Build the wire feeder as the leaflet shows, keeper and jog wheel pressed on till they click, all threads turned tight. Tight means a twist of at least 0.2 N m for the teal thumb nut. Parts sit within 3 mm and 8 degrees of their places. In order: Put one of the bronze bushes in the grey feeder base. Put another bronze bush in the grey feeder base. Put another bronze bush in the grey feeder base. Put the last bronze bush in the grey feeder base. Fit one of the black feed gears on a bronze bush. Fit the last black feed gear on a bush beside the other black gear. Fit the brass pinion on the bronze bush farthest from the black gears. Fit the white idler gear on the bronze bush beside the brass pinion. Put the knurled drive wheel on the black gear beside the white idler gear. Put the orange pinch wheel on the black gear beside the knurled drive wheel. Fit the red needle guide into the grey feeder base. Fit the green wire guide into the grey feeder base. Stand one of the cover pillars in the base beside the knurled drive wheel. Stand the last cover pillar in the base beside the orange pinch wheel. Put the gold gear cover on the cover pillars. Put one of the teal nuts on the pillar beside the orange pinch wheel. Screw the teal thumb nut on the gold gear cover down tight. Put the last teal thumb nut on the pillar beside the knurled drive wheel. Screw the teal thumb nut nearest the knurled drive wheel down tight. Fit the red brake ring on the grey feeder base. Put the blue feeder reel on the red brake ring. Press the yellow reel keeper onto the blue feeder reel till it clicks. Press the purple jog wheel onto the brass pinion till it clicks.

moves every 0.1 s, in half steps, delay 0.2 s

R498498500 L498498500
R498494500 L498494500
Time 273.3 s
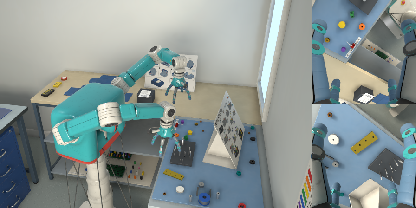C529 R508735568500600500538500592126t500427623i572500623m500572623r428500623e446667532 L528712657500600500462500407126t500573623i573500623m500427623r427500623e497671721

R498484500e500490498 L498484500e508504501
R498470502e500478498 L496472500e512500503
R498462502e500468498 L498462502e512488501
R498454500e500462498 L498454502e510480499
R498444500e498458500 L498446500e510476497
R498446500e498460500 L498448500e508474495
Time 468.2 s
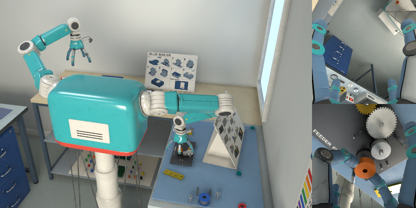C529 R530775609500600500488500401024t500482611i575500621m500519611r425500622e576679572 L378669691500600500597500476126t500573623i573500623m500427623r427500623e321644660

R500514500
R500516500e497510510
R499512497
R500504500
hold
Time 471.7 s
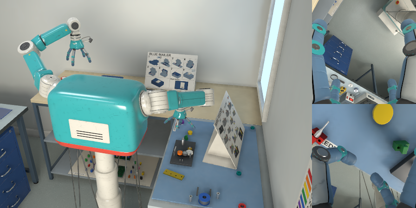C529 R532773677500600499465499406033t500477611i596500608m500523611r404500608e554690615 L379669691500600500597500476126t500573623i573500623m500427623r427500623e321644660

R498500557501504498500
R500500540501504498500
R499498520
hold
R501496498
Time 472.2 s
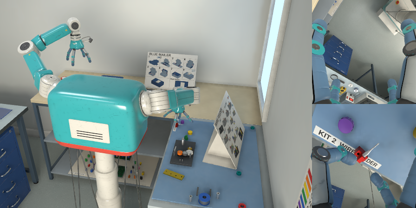C529 R531774691500600499461499408033t500477611i596500608m500523611r404500608e541694625 L378669691500600500597500476126t500573623i573500623m500427623r427500623e321644660

hold
Rt500504501m500496500
R498500499m500495500
R496506498500502500500t500504500m500495500
R493516496500504500500t500504500m500495500
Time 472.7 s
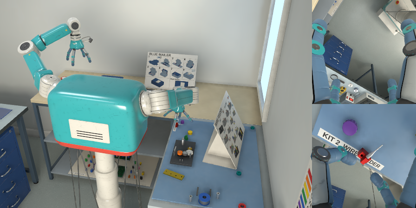C529 R531774691500600500461500408030t500479611i596500608m500522611r404500608e541694625 L378669691500600500597500476126t500573623i573500623m500427623r427500623e321644660

R493524496500504500500t500504500m500495500
R496524495t500504500
R497520496t500501499m500497499
R499514497t500503497i497500503m500493496r501500501
R501510498t500501499i500500501m500497498r500500501
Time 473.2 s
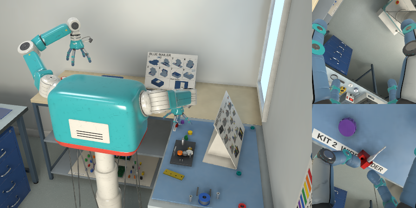C529 R530780691500600500459500409017t500485611i596500608m500515611r404500608e538697625 L378669691500600500597500476126t500573623i573500623m500427623r427500623e321644660

Rt500503498i497500502m500495497r501500501
R498498499t500500502i501500499m500503502r499500500
hold
hold
hold
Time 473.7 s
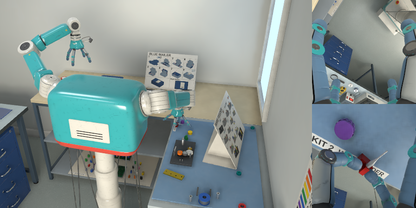C529 R530782691500600500459500409012t500487610i593500611m500512609r404500609e537698625 L378669691500600500597500476126t500573623i573500623m500427623r427500623e321644660

hold
Ri502500498
hold
R499496497
hold
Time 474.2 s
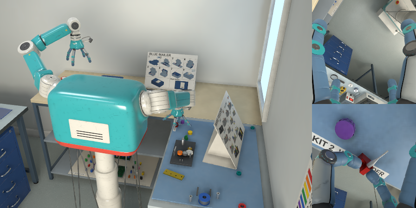C529 R530782691500600500459500409015t500486612i595500610m500514611r404500608e537698625 L378669691500600500597500476126t500573623i573500623m500427623r427500623e321644660

R501496498
hold
Rt500505499i502500498m500495500
hold
Rt500505500m500495500
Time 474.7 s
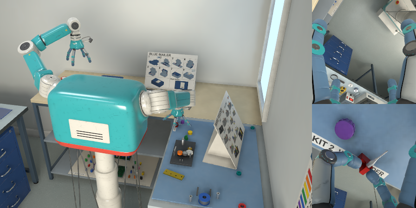C529 R530782691500600500459500409015t500486612i594500610m500514611r404500608e537698625 L378669691500600500597500476126t500573623i573500623m500427623r427500623e321644660

Rt500501499i502500498m500497498r501500501
Rt500504497i500500499m500494495r503500503
Rt500506495i497500502m500490492r505500504
R499494497500502500500i495500504m500491494r505500504
R498488495i496500503r505500504
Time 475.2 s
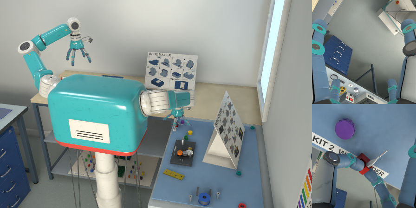C529 R530782691500600500459500409005t500491610i593500612m500509610r405500610e537698625 L378669691500600500597500476126t500573623i573500623m500427623r427500623e321644660

R500482482500508500500i497500502r505500504
R503480463500518500500i498500501r505500504
R506476440500528500500r506500504
R507472420500536500500
R507468407499546502500
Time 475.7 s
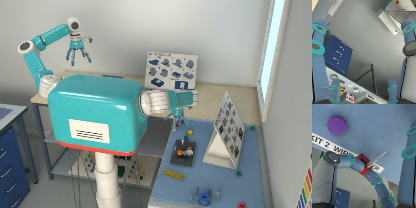C529 R531779686500600500450500413004t500492610i583500619m500509610r412500616e547694620 L378669691500600500597500476126t500573623i573500623m500427623r427500623e321644660

R506466400499554502500t500506496i503500498r504500502e570460433
R505462399500560500500
R504460396499566502500r504500502
R506462395499570502500m500491494r504500502
R506466395497572501500
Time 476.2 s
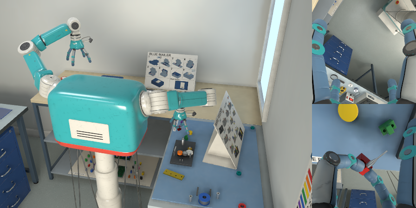C529 R533770660501600501415501447004t500492610i581500620m500509610r419500619e566684600 L378669691500600500597500476126t500573623i573500623m500427623r427500623e321644660

R505472402497568501500r504500502
R505480411498562499500
R505486428500552500500
R504492444499538502500
R504496462499524502500
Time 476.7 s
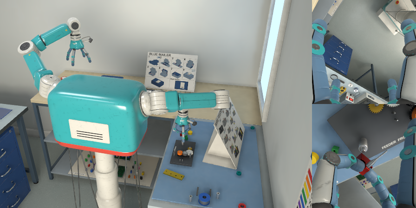C529 R535763634501600500400501507004t500492610i582500620m500509610r423500622e575677581 L378669691500600500597500476126t500573623i573500623m500427623r427500623e321644660

hold
R499498497498502499500
hold
R500498500500500500500
R501496498 B496500500
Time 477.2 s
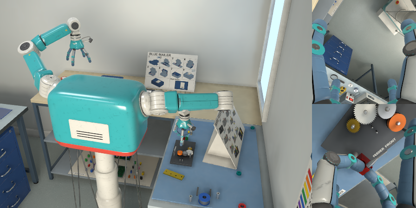C529 R535763627500600500402500522004t500492610i582500620m500509610r424500622e575676577 L378669691500600500597500476126t500573623i573500623m500427623r427500623e321644660

B483500502
R498496495 B469500504
B460500506
B459500507
B467500508
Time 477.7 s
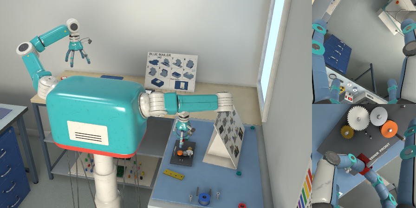C529 R533763619500600499402500522004t500492610i582500619m500509610r424500622e573676565 L376669682500600499597500476126t500573623i573500623m500427623r427500623e318644648

B482500507
hold
hold
hold
hold
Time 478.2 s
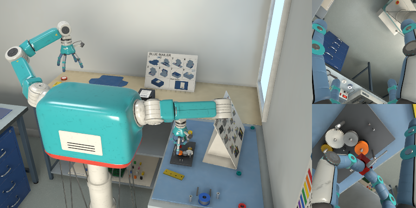C529 R529763609500600500402500520004t500492610i582500619m500509610r424500622e570676559 L371669671500600500597500478126t500573623i573500623m500427623r427500623e314644637

hold
hold
hold
hold
hold
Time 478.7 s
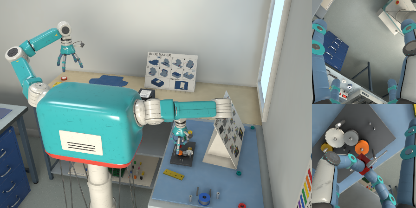C529 R529763609500600500402500520004t500492610i582500619m500509610r424500622e570676559 L371669670500600500598500478126t500573623i573500623m500427623r427500623e314644637

R499492486 B500500500
R501490473
R507498458500498500500
R511508449500496500500
R509510457500502500500
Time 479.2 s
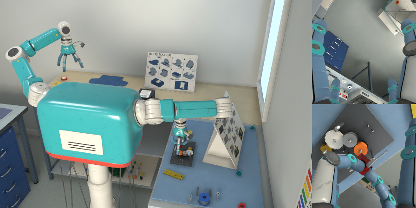C529 R530762605500600500402500520004t500492610i583500619m500509610r424500622e571674555 L371669670500600500598500478126t500573623i573500623m500427623r427500623e314644637

R505508473500508500500
R502502488
R500498496
hold
hold
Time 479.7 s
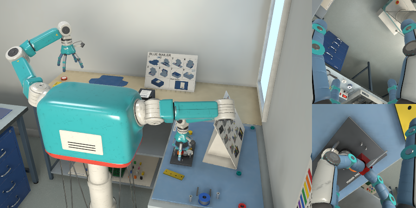C529 R531764598500600500402500522004t500492610i583500619m500509610r424500622e572672551 L371669670500600500598500478126t500573623i573500623m500427623r427500623e314644637

Ri503500498m500492495r494500497
Rr493500496
Rr493500496
Rr493500496
Ri503500498r493500496
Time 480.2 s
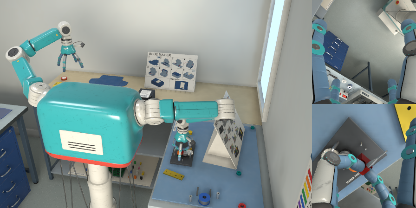C529 R531764597500600500402500522004t500492610i584500618m500509610r419500619e572672551 L371669670500600500598500478126t500573623i573500623m500427623r427500623e314644637

Rr493500496
hold
Ri503500498r498500498
hold
hold
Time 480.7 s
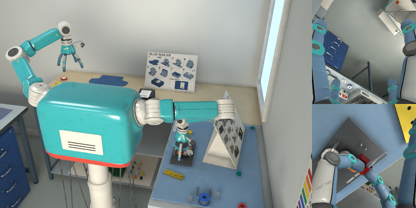C529 R531764597500600500402500522004t500492610i587500616m500509610r410500614e572673551 L371669670500600500598500478126t500573623i573500623m500427623r427500623e314644637

R498508499
R499516497
R501522498
R501526498
R501528498
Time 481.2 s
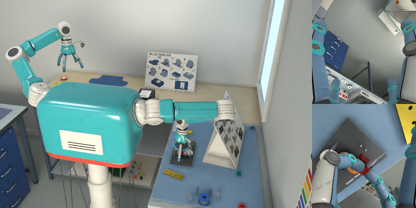C529 R531767597500600499402500522004t500492610i588500615m500509610r413500616e571675551 L371669670500600500598500478126t500573623i573500623m500427623r427500623e314644637

R501526498
R501520498
R498514499
R501510498
R501508498
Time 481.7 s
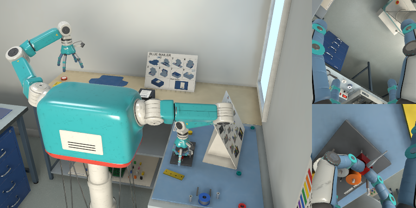C529 R531774597500600500402500522004t500492610i588500615m500509610r413500616e571680553 L371669670500600500598500478126t500573623i573500623m500427623r427500623e314644637

R499508497
R498510499
R500510500
R500508500
R501506498
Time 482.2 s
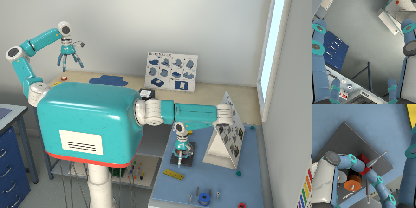C529 R531778597500600500402500522004t500492610i588500615m500509610r413500616e570682553 L371669670500600500598500478126t500573623i573500623m500427623r427500623e314644637

hold
R498500499
hold
hold
hold
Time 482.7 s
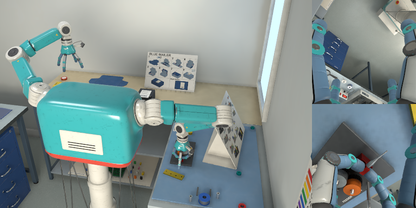C529 R532779597500600500402500522004t500492610i588500615m500509610r413500616e570683553 L371669670500600500598500478126t500573623i573500623m500427623r427500623e314644637

Rt500503498i501500499m500496497r499500499
Rt500501500i501500500m500499500r499500500
Rt500498500m500501500
Rt500497500m500503500
R501498498r499500500
Ri499500501r501500501
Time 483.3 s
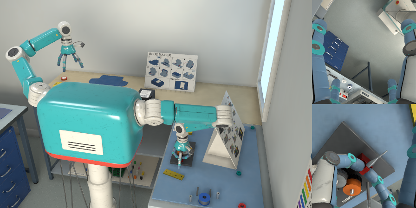C529 R532779597500600500402500522007t500490610i588500615m500510611r413500616e570683553 L371669670500600500598500478126t500573623i573500623m500427623r427500623e314644637

Rt500499500i502500499r498500498
Rt500498500i505500496r495500496
Rt500498501i506500495r493500494
Ri504500497
R498490499m500501501r495500496
R498476499i503500497e504478502
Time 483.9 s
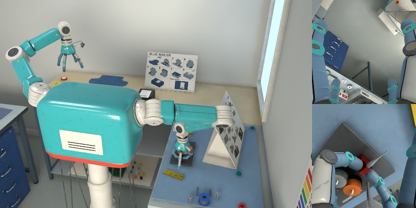C529 R532779597500600500402500522012t500487611i592500612m500512611r411500614e570683553 L371669670500600500598500478126t500573623i573500623m500427623r427500623e314644637

R501464503502496501500i503500497e503474499
R502456513502486501500r497500497e503472499
R507460533500476500500r497500497
R515470565500468500500r497500497
R517484586500466500500r496500496
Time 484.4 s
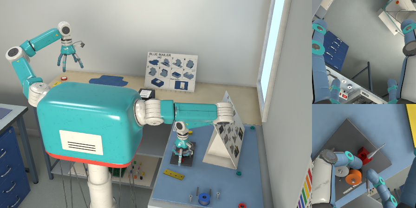C529 R532771599500600500401500515013t500487611i596500609m500513611r408500612e571677554 L371668670500600500598500478126t500573623i573500623m500427623r427500623e314644637

R521492600500466500500
R523500596500470500500
R522508587501476498500
R515512569501484498500e481520549
R513512552501490498500e483514541
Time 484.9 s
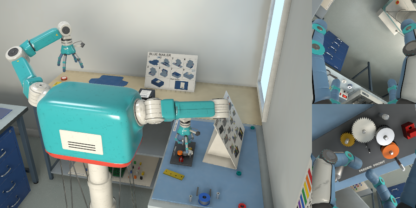C529 R537769624500600500401500485013t500487611i596500608m500513611r408500612e567681569 L371669670500600500598500478126t500573623i573500623m500427623r427500623e314644637

R508508532
hold
R500498500502500501500
hold
hold
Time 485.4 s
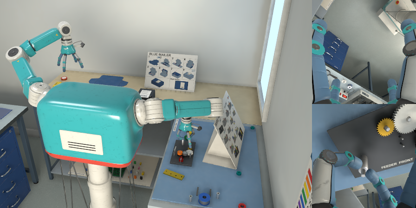C529 R540772634500600500402500479013t500487611i596500608m500513611r408500612e564684575 L371669670500600500598500478126t500573623i573500623m500427623r427500623e314644637

Rt500498502m500503502
Rt500485510m500515510
Rt500463515m500536515
Rt500452510m500547510
Rt500459502m500543502
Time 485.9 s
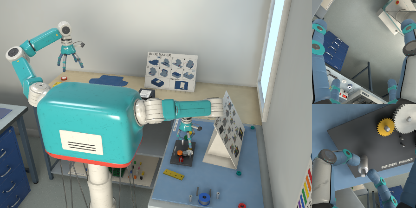C529 R540772634500600500402500479042t500471622i596500608m500527622r408500612e564684575 L371669670500600500598500478126t500573623i573500623m500427623r427500623e314644637

Rt500474497m500529497
hold
hold
hold
R500492500500486500500t500510500m500492500
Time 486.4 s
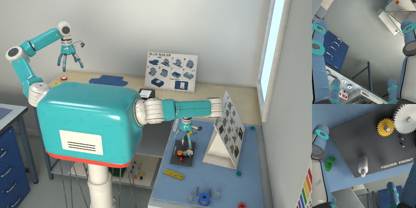C529 R540772634500600500402500479126t500428623i596500608m500572624r408500612e564684575 L371669670500600500598500478126t500573623i573500623m500427623r427500623e314644637

R500484500500470500500t500513500m500489500
R502478501500454500500t500512499m500490499
R501474503500442500500t500508499m500491499
R502474508500434500500t500505500m500490500
R503474515500428500500t500505500m500489500
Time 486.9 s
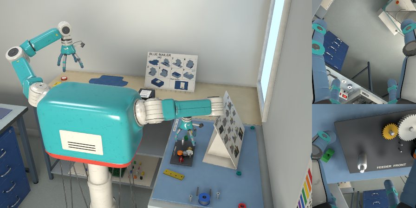C529 R540768635500600500414500448104t500442623i596500608m500559623r408500612e565681575 L371669670500600500598500478126t500573623i573500623m500427623r427500623e314644637

R505476528500424500500t500505500m500488500
R507480538500422500500t500506500m500489500
R507488542500424500500t500507500m500488500
R509496543502424501500t500508500m500488500
R510508541502424501500t500508500m500488500
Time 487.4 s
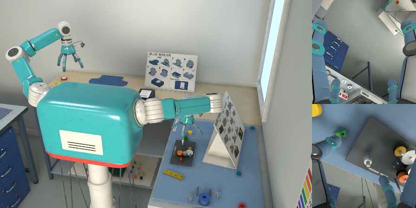C529 R542763643500600500469500405079t500451623i596500608m500543623r408500612e563680580 L371669670500600500598500478126t500573623i573500623m500427623r427500623e314644637

R509518539500424500500t500507500m500488500
R507524533501430498500t500511500m500487500
R506524526501442498500t500512500m500487500
R506522519500454500500t500512500m500487500
R504516514502466501500t500512500m500494500
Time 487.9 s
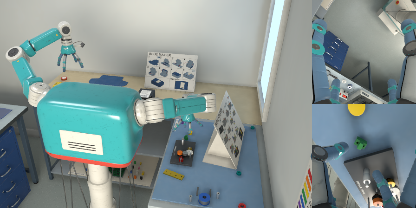C529 R544768653500600500534500406047t500465623i596500608m500525624r408500612e557685588 L371669670500600500598500478126t500573623i573500623m500427623r427500623e314644637

R502506505502482501500t500512500m500494499
Rt500510500m500498499
Rt500503498i499500501m500491497r497500497
R500498500501500498500t500503500i500500501m500498500r496500496
Rt500503499m500497499r496500497
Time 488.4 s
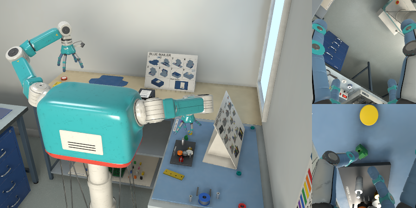C529 R544771655500600500548500413020t500481622i596500609m500514622r408500612e555687590 L371669670500600500598500478126t500573623i573500623m500427623r427500623e314644637

R499496497500500500500t500508498i497500503m500493497r498500498
R499496497t500499500i499500500m500501500r496500497
R499498497t500502499m500496498r499500499
R495506497500502500500t500498501i502500498m500503502r498500498
R491514495500504500500t500503499i502500498m500496499r501500500
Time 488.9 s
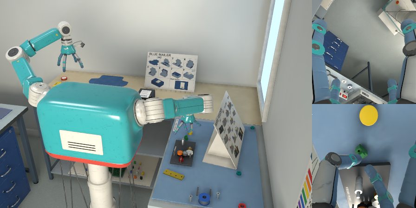C529 R544771655500600500549500413014t500484622i593500611m500512621r405500610e555687590 L371669670500600500598500478126t500573623i573500623m500427623r427500623e314644637

R491522495t500507497i499500500m500491496r505500504e493508505
R494526494500502500500t500510496i497500502m500487493r505500504
R496522498t500497502i504500496m500503502r498500498
R497516496t500495504m500510505
R499510497i509500493r495500496
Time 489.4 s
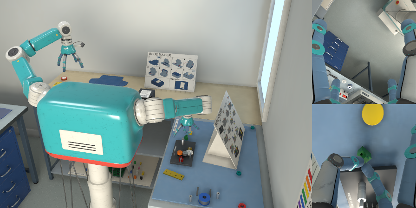C529 R542777655500600500547500411000t500491620i588500615m500504618r408500612e553690591 L371669670500600500598500478126t500573623i573500623m500427623r427500623e314644637

R501508498m500510504r498500499
R502508496i506500495m500511505r499500500
Ri503500497m500512506
Rm500514507
Rm500515508
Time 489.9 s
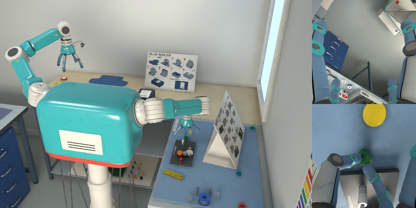C529 R542778655500600500546500411008t500485624i596500609m500507618r404500609e553691591 L371669670500600500598500478126t500573623i573500623m500427623r427500623e314644637

R500504496t500499499m500519508
R500496496t500499500m500520509
R503484495t500499500m500521508
R501468494
R497456496500498500500m500497499
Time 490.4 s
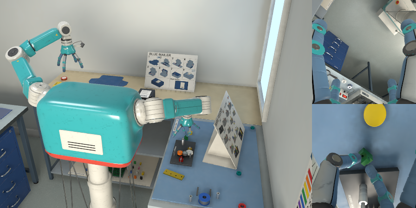C529 R542777654500600500547500412024t500485623i596500608m500522626r404500609e553690591 L371669670500600500598500478126t500573623i573500623m500427623r427500623e314644637

R496468498m500490497
R502486501500502500500m500490496
Rm500494497
hold
hold
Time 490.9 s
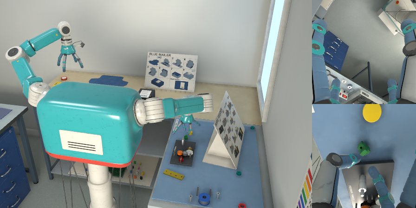C529 R543771655500600500546500411019t500484623i596500608m500517624r404500609e555686590 L371669670500600500598500478126t500573623i573500623m500427623r427500623e314644637

R498506499t500501500
R497516501t500504498i499500501m500494498
R497524501t500501500i500500501m500498500
R497526501t500504498i499500501m500495498
R498522499t500499501i499500500m500501501
